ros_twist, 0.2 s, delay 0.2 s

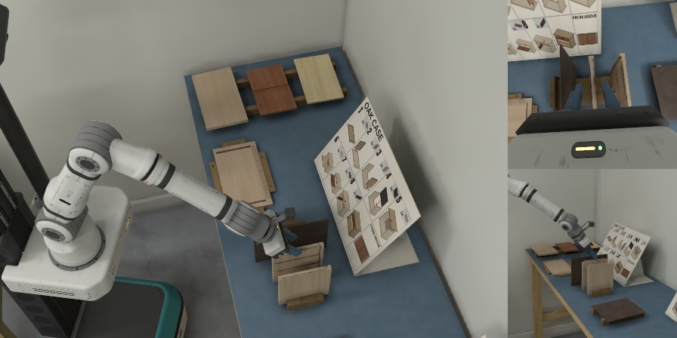R 690 -4 188, 54 21 -82, 36 -93 0, 36. Base. Camera 766 -843 1680, -12 58 -81, 99 14 -4

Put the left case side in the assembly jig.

twist: {linear: {x: 0.002, y: 0.000, z: -0.092}, angular: {x: 0.00, y: 0.00, z: 0.00}}
gripper: {position: 0.036}
cmd_vel: {linear: {x: 0.000, y: 0.000}, angular: {z: 0.00}}
